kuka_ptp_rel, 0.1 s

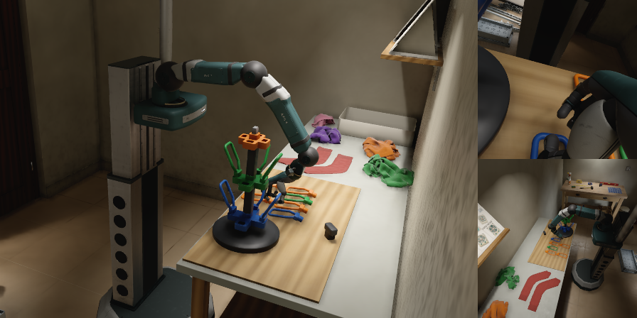R joints 0 74 70 68 -150, 524 -27 910, 0 -30 -95, -91 40 -13, 15, tips 17 26 107, 17 68 108, 7 44 74. Torso joints 848. Base. Camera 906 -1514 1727, -31 87 -39, 93 36 7

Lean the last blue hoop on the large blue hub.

PTP_REL {A1 -0.11, A2 1.22, A3 -1.06, A4 0.69, A5 -5.23}
GRIP(14.8)
